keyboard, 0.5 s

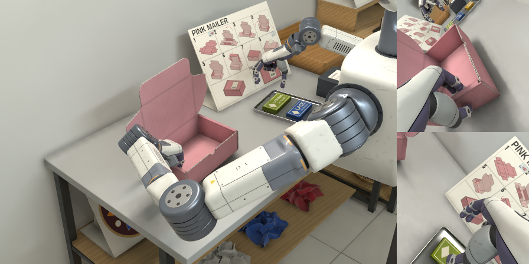R 240 845 1623, -4 100 0, -94 -3 34, 71, tips 15 4 124, 24 90 125, 7 89 125, -10 40 66, -21 39 59. L -77 928 1224, 3 99 17, -59 15 -79, 6, tips 16 -34 123, 22 -55 123, 6 -56 123, -11 -44 56, -22 -42 51. Base. Camera 967, 0 54 84, 100 0 0

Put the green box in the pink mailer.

R> d30 f39 w35 e11 l2 x1 L> x6 middle 0 -1 1
